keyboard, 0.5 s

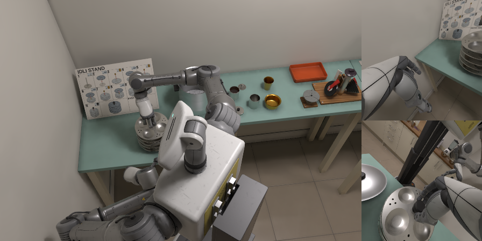R -216 1386 1001, 0 100 0, 30 0 -95, 29, tips 14 23 134, 26 69 136, 6 68 136, -11 43 71. L -264 1418 711, 9 97 25, 94 0 -34, 61, tips 10 1 134, 16 -103 136, 7 -47 80, -11 -44 71. Base. Camera 1564, -4 81 59, 100 5 0

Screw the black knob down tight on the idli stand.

R> a2 w1 e36 x18 thumb 1 14 -3 index -1 -9 -2 middle 0 -3 -3 ring 0 0 -3
